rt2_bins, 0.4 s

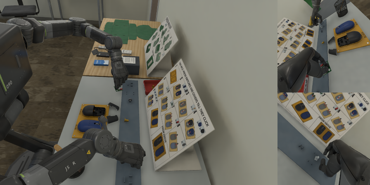R 555 -220 837, 6 2 -100, 98 20 6, 5, tips 17 33 106, 18 61 108, 6 43 74, -10 40 66, -21 39 59. L 467 186 878, -1 0 -100, -38 93 1, 2, tips 15 -35 124, 16 -57 125, 7 -45 63, -11 -43 56, -22 -42 51. Base. Camera 525 -576 1493, 6 76 -65, 100 -2 7

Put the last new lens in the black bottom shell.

0 128 129 128 128 128 128 242 128 128 128 128 128 128 128 128 128 128 128 128 128 128 128 128 128 128 128 128 128 255 128 128 128 128 128 128 128 128 128 128 128 128 128 128 128 128 128 128
